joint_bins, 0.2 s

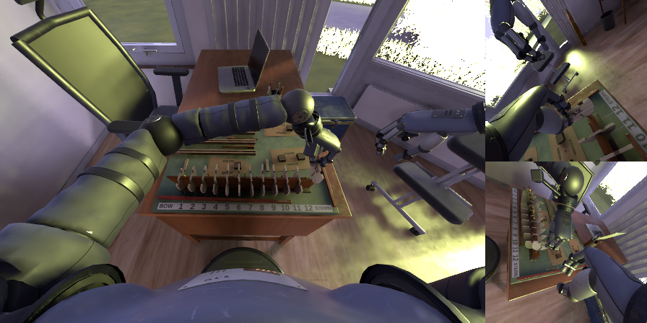R joints 77 101 -63 121 117 -67 -29, 383 -369 251, 0 1 -100, 65 76 0, 20, tips 15 29 125, 24 64 125, 6 64 125, -10 40 66, -21 39 60. L joints 77 -3 -79 86 78 -62 -5, 419 -228 155, 0 -3 -100, 2 100 -3, 0, tips 15 -40 124, 24 -55 125, 7 -55 125, -10 -42 56, -22 -42 51. Torso joints 606. Base. Head 0 54. Camera 133 -1 568, 58 0 -82, 0 -100 0

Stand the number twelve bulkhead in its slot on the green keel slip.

128 128 127 128 128 128 127 53 128 128 128 128 128 128 128 128 128 128 128 128 128 128 128 132 129 114 127 132 141 129 0 128 128 128 128 128 128 128 128 128 128 128 128 128 128 128 128 128 128 128 128 128
